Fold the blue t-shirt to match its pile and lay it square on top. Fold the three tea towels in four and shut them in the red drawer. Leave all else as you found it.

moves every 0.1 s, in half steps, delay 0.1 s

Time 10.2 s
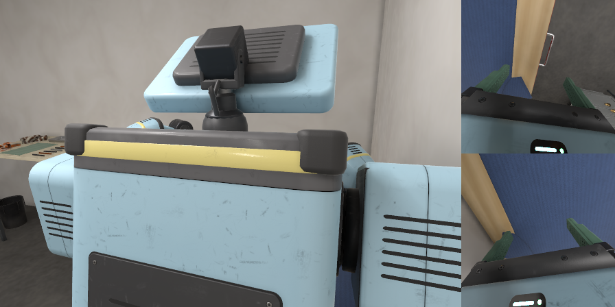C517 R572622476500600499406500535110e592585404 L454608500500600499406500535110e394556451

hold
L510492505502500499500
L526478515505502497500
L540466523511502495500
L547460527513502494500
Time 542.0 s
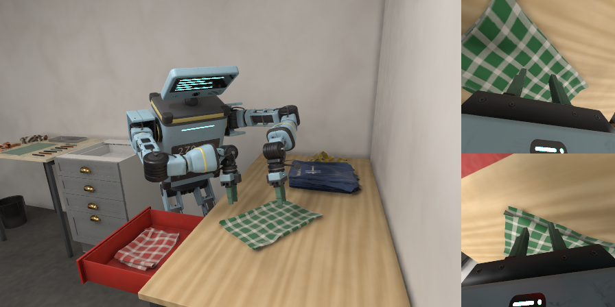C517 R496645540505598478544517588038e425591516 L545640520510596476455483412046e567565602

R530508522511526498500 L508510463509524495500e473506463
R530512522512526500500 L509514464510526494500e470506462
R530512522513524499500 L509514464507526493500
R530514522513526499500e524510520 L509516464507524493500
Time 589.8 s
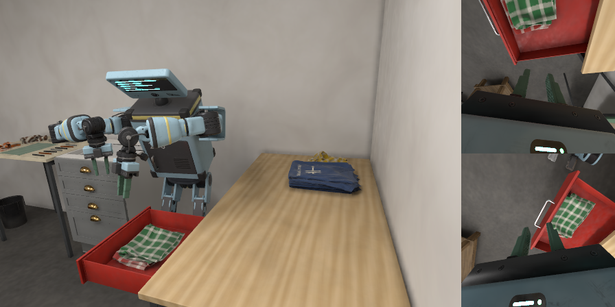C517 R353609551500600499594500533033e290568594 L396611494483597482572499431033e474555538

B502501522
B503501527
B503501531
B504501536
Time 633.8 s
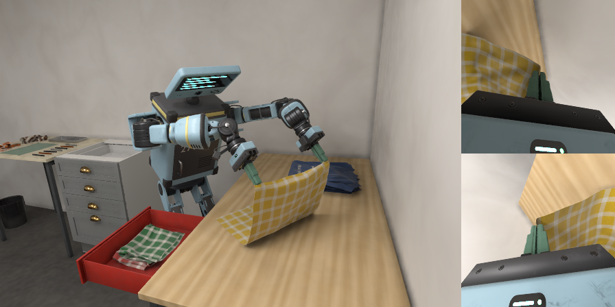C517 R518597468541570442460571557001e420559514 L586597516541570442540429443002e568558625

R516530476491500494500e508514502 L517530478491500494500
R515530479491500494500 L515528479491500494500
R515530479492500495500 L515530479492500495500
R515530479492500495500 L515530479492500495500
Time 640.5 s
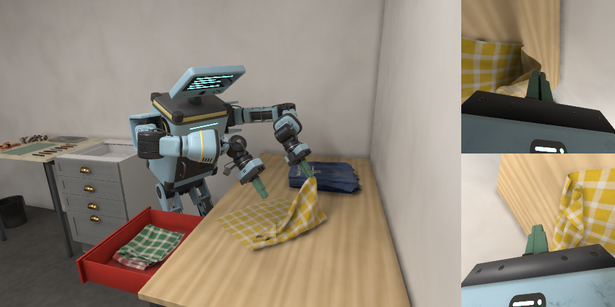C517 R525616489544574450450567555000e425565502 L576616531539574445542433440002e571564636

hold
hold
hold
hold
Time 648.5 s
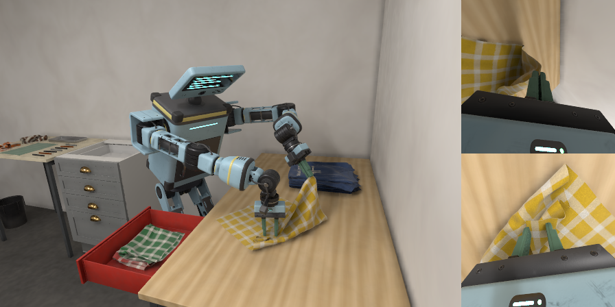C517 R529658493500600497401500514031e462586528 L576616531539574445542433440002e571564636

R500502500
R500504500
hold
hold
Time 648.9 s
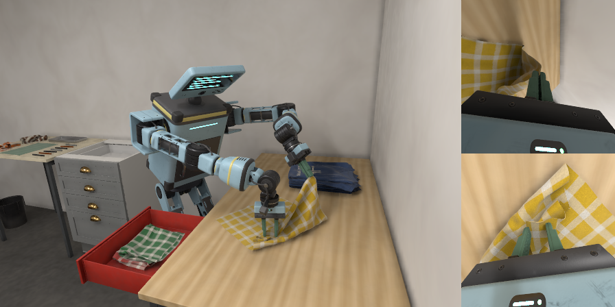C517 R529658493500600497401500514031e462587529 L576616531539574445542433440002e571564636

hold
hold
R500502500
R500504500
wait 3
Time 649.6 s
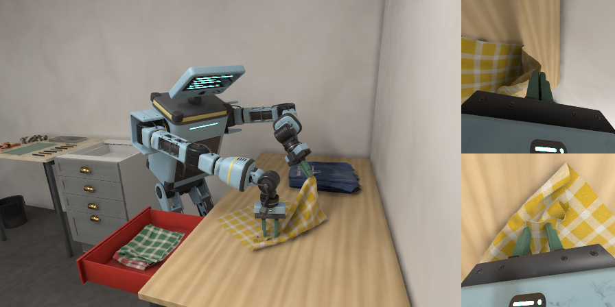C517 R529659493500600497401500514031e462587529 L576616531539574445542433440002e571564636

hold
R499504498
hold
R498504501
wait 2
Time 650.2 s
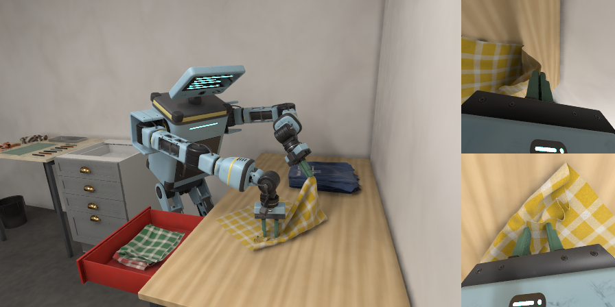C517 R529659493500600497401500514031e462587529 L576616531539574445542433440002e571564636

hold
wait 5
R500504500
hold
R500504500
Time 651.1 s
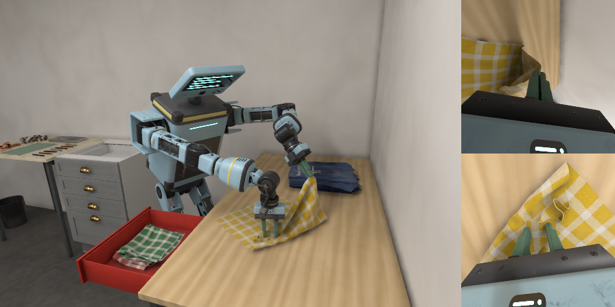C517 R529659493500600497401500514031e462587529 L576616531539574445542433440002e571564636

hold
hold
R500504500501500502491
R503504498e527504540
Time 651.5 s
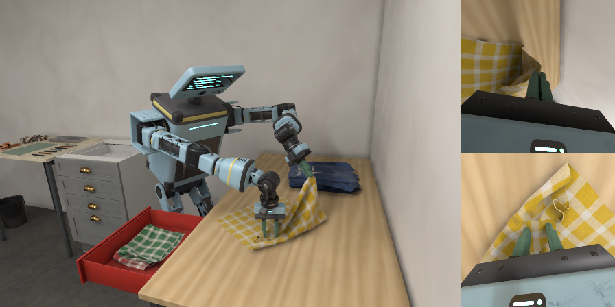C517 R529660493500600497401500514031e462587530 L575616531539574445542433440002e571564636

R503502501e533504550
R501502502500500500491e519502531
Re500500504
R500504500500500500494
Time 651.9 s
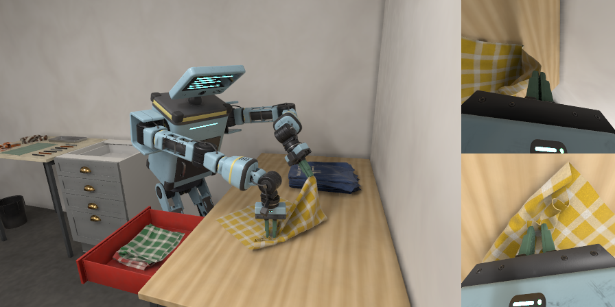C517 R530660493500600498401500514014e468588537 L576616531539574445542433440002e571564637

hold
R500504500500500500496
hold
hold
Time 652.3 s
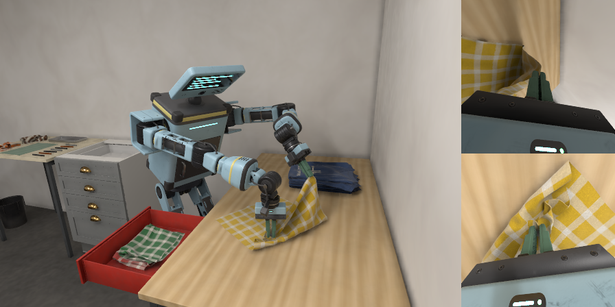C517 R530659493500600498401500514008e467588537 L576616531539574445542433440002e571564636

hold
R498504501500500500497
hold
R497504499500500500497
R497504499500500500497e499504494
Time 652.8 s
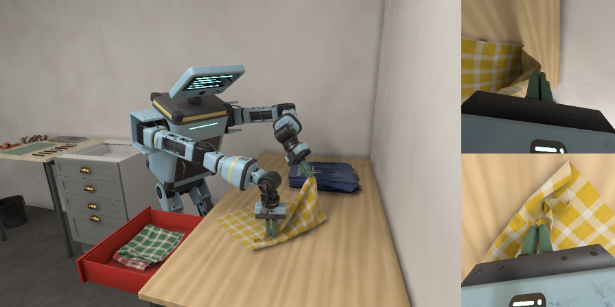C517 R530659493500600498401500514008e468588538 L576616531539574445542433440002e571564636

R500504500500500500497
R498504501500500500497
hold
hold
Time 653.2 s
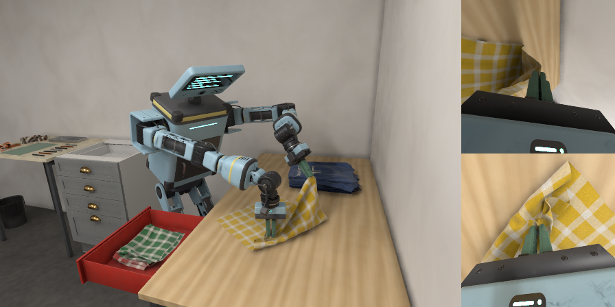C517 R530659493500600498401500514007e468588537 L576616531539574445542433440002e571564636

R499506498500500500497
hold
hold
R497502499501500502500e489496481
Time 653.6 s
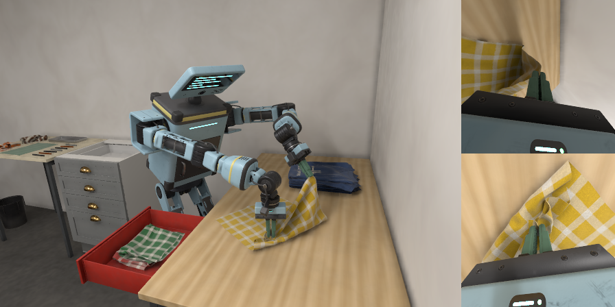C517 R530659493500600498401500514007e468588537 L575616531539574445542433440002e571564636

R497496499e479490466
R497494499e480490468
R497490499500500500497e481490472
R498484501e480486475
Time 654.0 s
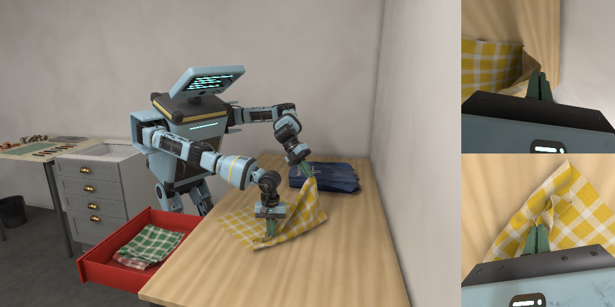C517 R529658493499600498401500514002e463586530 L576616531539574445542433440002e571564636

R498480501499502498500e478484471
R496480500500504496500e472482461
R493478500500504496500
R492476498499504494500
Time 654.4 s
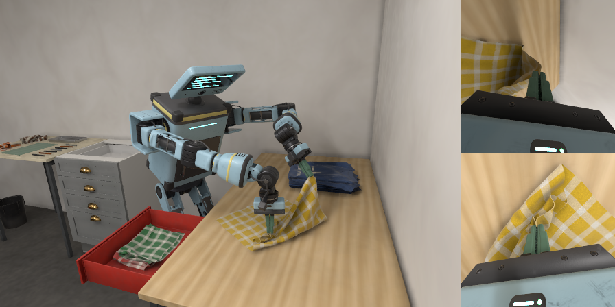C517 R529654493501600497401502516002e459583525 L576616531539574445542433440002e571564637

R492476498496504493500
R493486500
R498494501
hold
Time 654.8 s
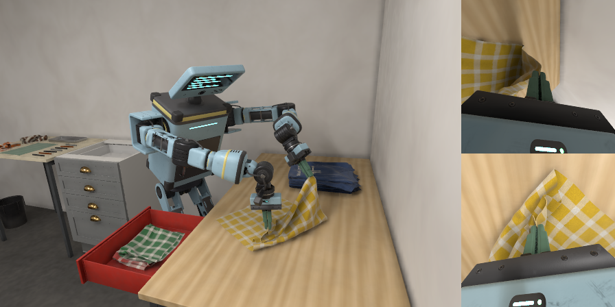C517 R527650493504600495402505518002e452579518 L575616531539574445542433440002e571564636

hold
hold
R495492496500506496500
R490482495499510491500
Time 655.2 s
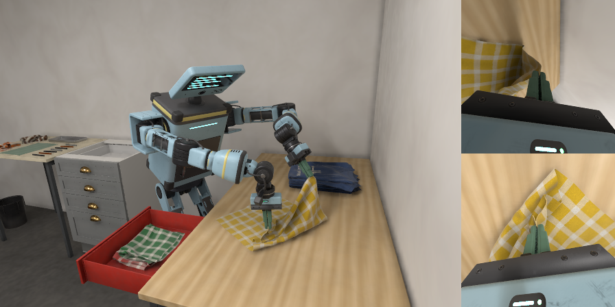C517 R527649493505600495402506519002e451578517 L576616531539574445542433440002e571564636

R489476493500512488500
R487476494500512488500
R487476494497512488500
R488478496497512488500
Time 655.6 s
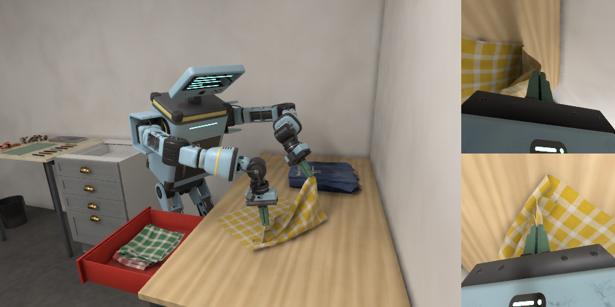C517 R524644492514599492405516528002e442574510 L576616531539574445542433440002e571564636

R488476496497514488500
R487476494497514488500
R487476494497514488500e463476482
R487474494497516488500e465476484
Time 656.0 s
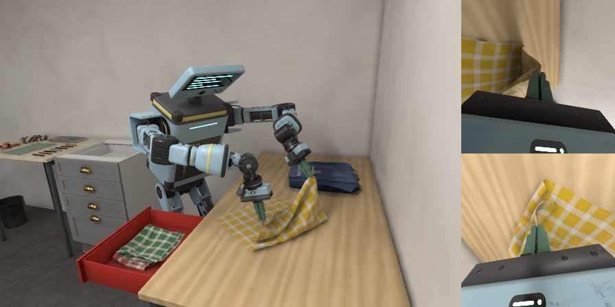C517 R521638490522597488411525538002e434570505 L576616531539574445542433440002e571564636

R485472495496518486500
R485474495495518484500
R485472495492518484500
R485472495492520484500
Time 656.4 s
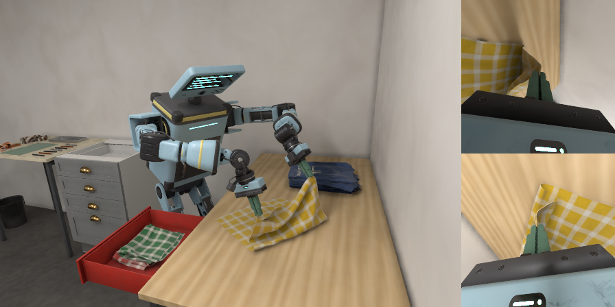C517 R518633489530594481419535547002e427567503 L576616531539574445542433440002e571564637

R485472495493520485500
R486474497492520486500
R487474498492518486500
R487478498493518488500
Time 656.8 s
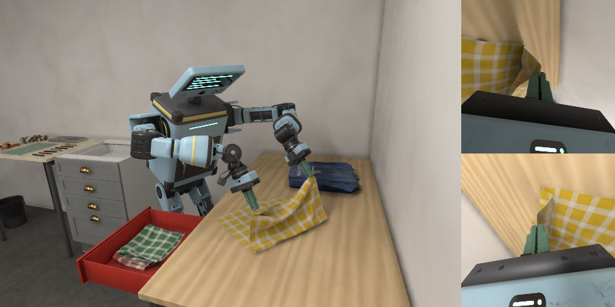C517 R515627488537588470432547556002e420564501 L576616531539574445542433440002e571564637

R489482497492516491500
R490484499490514492500
R491484501491514494500
R491484501493512493500e496488500
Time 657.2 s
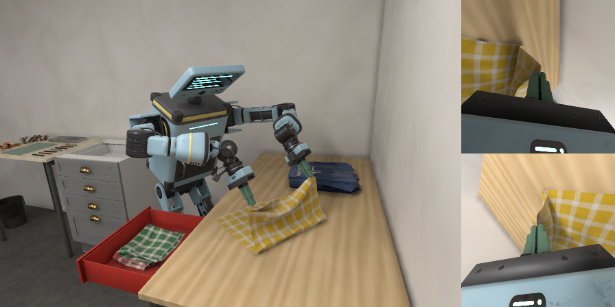C517 R513622488539582459444557560002e416562500 L576616531539574445542433440002e571564636

R491484501493512493500
R491486501493512493500
R491488501494510494500
R491488501492510495500
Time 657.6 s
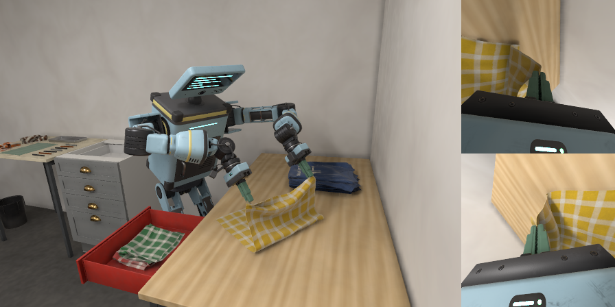C517 R511619488539578451452562562002e415561500 L576616531539574445542433440002e571564636

R494490501493510497500
R495492503495508496500
hold
hold
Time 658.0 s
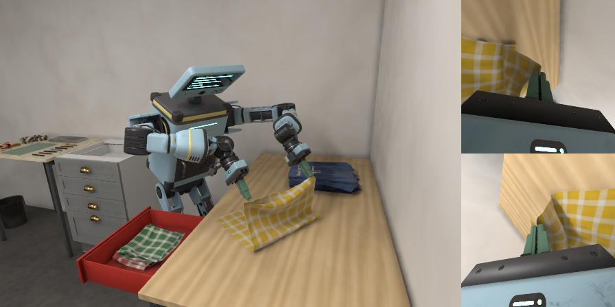C517 R509617489539575446457566562002e415560500 L576616531539574445542433440002e571564636

hold
hold
hold
hold
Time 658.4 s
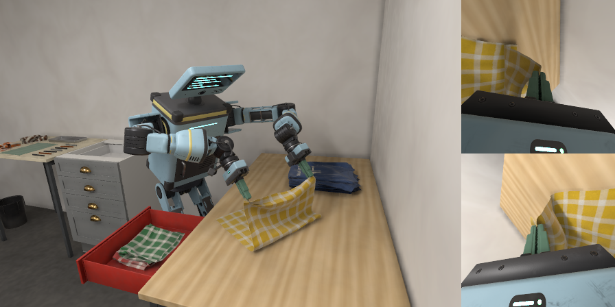C517 R509617489539575446457566562002e415560500 L576616531539574445542433440002e571564636

hold
hold
hold
hold
hold
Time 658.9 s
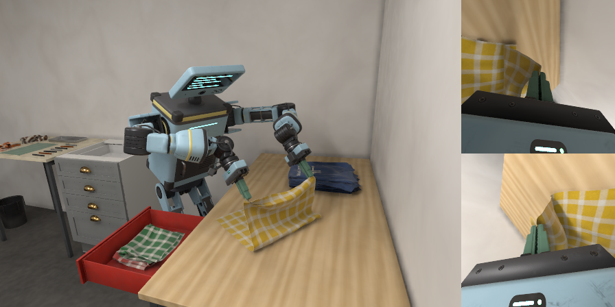C517 R509617489539575446457566562002e415560500 L576616531539574445542433440002e571564636

hold
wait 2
R498486501 L498496501
R497472502499500503500 L498494504501500502500
R498468504 L497492507
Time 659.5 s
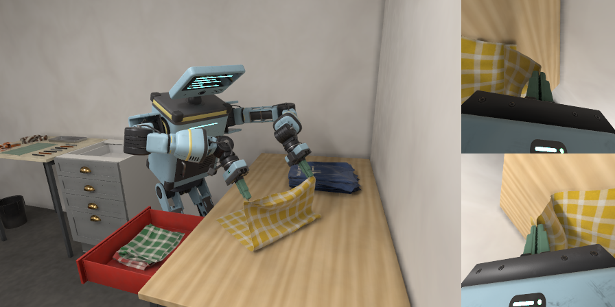C517 R509615489539575446457566562002e414559500 L575616531539574445543433440002e571564637

R497474507 L495494508504500502500
R494478506501500502500 L494496509
R493482507 L494498509503500501500
R494488509501500502500 L495500510503500501500
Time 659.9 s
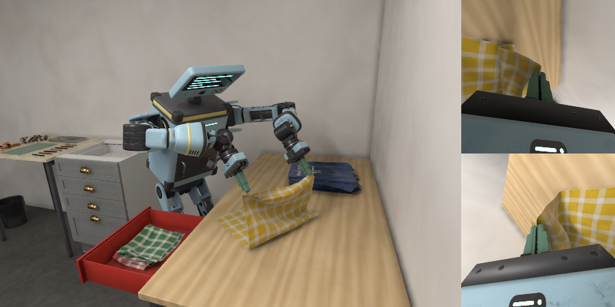C517 R508610490537576447456565562002e414557500 L574614533538575446543434438002e571563637

R494492509 L495500510504500502500
R493498511503500501500 L493500511
R489502513 L491502515502500503500
R487506517504500502500e496492500 L490504518504500502500
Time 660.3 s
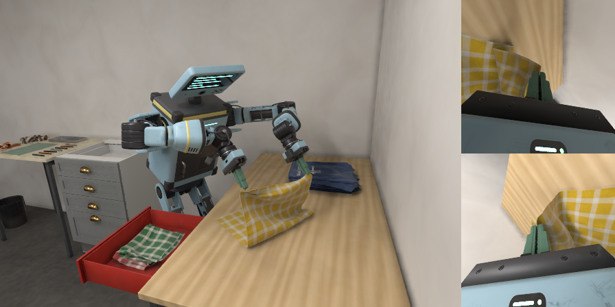C517 R507608493537577448455564563002e412556500 L573615536537577448544436437002e572562639

R485508521 L489506521504500502500
R484508524502500503500 L487508522504500502500
R484510524504500502500 L486508523504500502500
R486512523504500502500 L486510523
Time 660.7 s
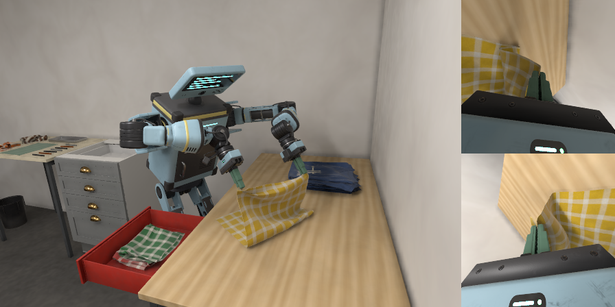C517 R504610497536578449454562564002e412555500 L571616540535579449545438436002e573563641

R486512523504500502500 L487512522504500502500
R487512522 L490512518
R488512519501500502500 L490512518
R488514519502500503500 L490512518501500502500e502496511
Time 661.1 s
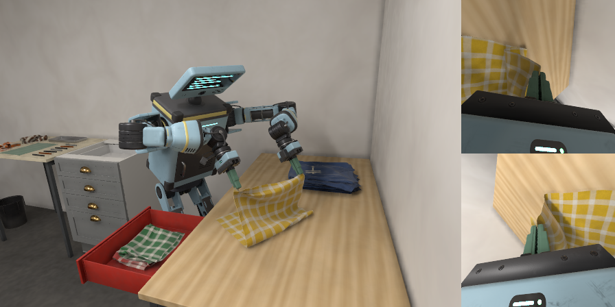C517 R500613502535580451453560565002e411556500 L568618545534580451546440434002e574564645

R489514516 L492512517504498502500
R489516516503500501500 L491512515
R489518516 L491516515
R491516515501500502500 L491516515501500502500
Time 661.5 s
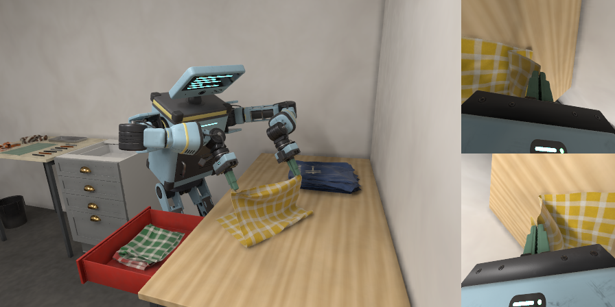C517 R498616506534581453453558566002e410557500 L565621549534581453547442434002e574564646

R491518515501500502500 L491518515
R491520515 L491518515501500502500
R489520513501500502500 L491518515503500501500
R489520513 L492518514
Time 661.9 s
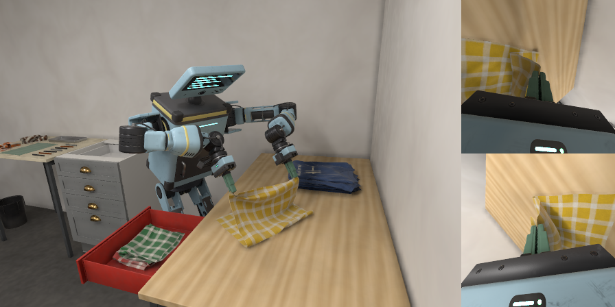C517 R496620510533582453452557567002e411559499 L563625552533582453548443433002e575565648

R491520512 L493518511
R496512509 L495512508
R499504503503502501500
L500500500501500502500
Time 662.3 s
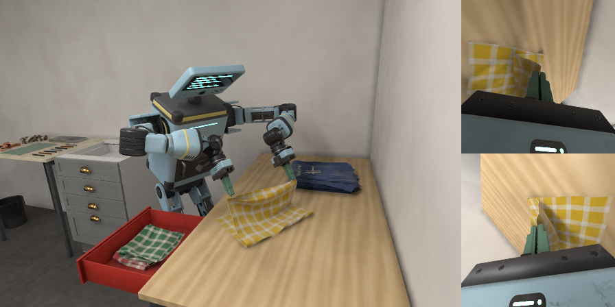C517 R494623512533582453452557567002e411561499 L562628554533582454547443433002e575567649

R500500500500500500500
hold
hold
hold
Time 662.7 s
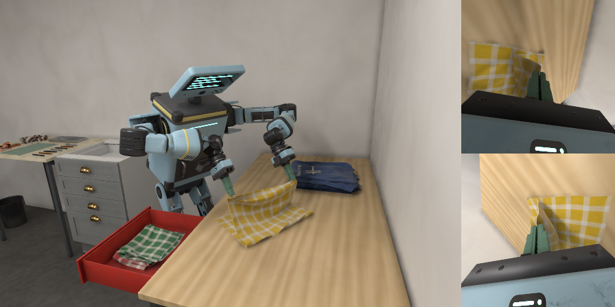C517 R494623512532583454452556567002e411561499 L562628554533583454548444433002e575567649

hold
R504488491500502500500 L507484489500504500500
R509478480500506500500e501482502 L513468478500506500500
R511474477500508500500 L515462474500506500500
R513476478499506498500 L515464474499506498500
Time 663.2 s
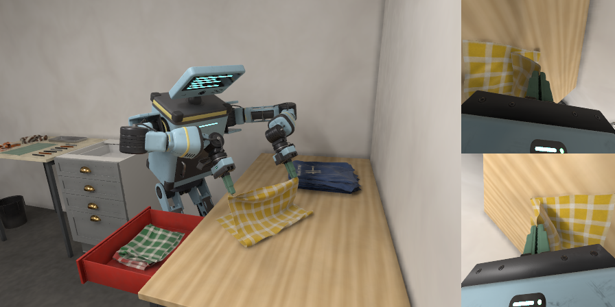C517 R495620509531583453454556569002e411559499 L564623551531583453546444431002e575565648

R513476478499506498500 L515464474497506499500
R510476478499506498500 L514466473497506499500
R511474477 L515466474499504498500e494480487
R513474476497502499500 L515468474499504498500
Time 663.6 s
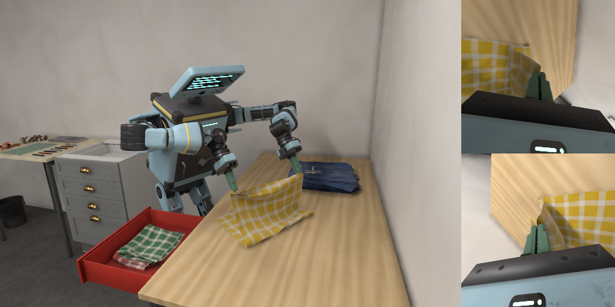C517 R498614503530582451458557570002e412556500 L568615544530582451542442430002e573561645

R513474476497502499500 L514470473
R513476476 L515472474497500499500
R513470476499500498500 L515466474
R512468474496500498500 L515466474499500498500
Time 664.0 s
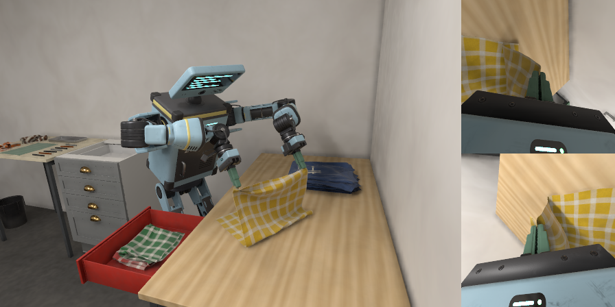C517 R502608498530581450458559570002e412554501 L571608538530581449541441430002e572558642

R514468473 L514468473498500497500
R516468472496500498500 L514470473496500498500
R516472472496500498500 L517474473496500498500
R516478472496500498500 L516480472496500498500
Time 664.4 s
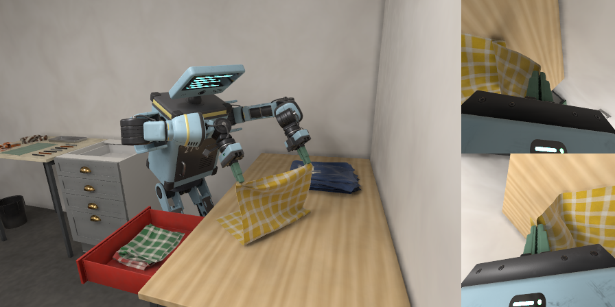C517 R504602492531579448459561568002e413552501 L574602533531579448540439432002e571557639

R516486472495500496500e507492503 L516486472495500496500
R517492471495500496500 L517492471493500497500e493498481
R516498469493500497500 L519498470493500497500e492498479
R518502468492500495500 L519502470492500495500
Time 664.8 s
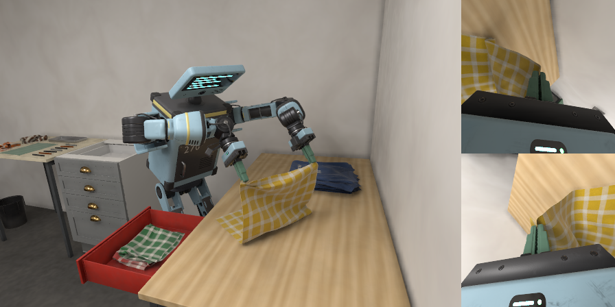C517 R508599485533576445461564566002e415551502 L578599526533576444539435434002e569556633

R520506467492500495500 L518508468492500495500
R520504467490500495500 L520504467491500494500
R519506470490500495500 L521506469491500494500
R519508470491500494500 L520508471490500495500
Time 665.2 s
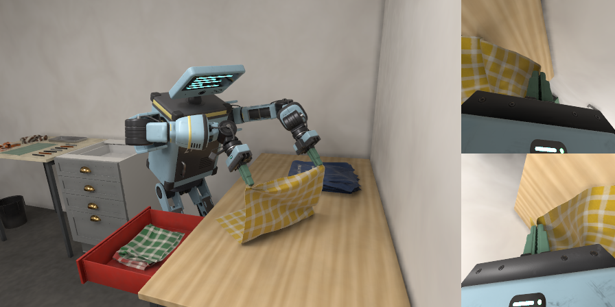C517 R513601478536571440463570561002e417554501 L582601518536571440536430438002e567559629

R517508471491500494500 L517508471490500495500
R515510474492500495500 L514510473492500495500
R515512474492500495500 L513512476492500495500
R515512474492500495500 L514512477492500495500
